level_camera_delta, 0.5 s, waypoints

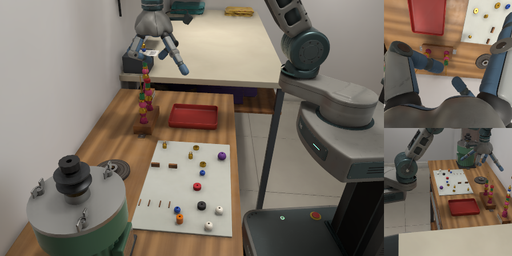R -104 322 866, 0 100 -1, -69 0 -72, 29, tips 0 -24 128, 124 0 138, 0 24 128, -124 0 138. Base. Camera 555, 1 53 85, 100 -1 0

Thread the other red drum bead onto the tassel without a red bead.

R573559332501487501499t500500500i500500500m500500500r500500500 B500500500
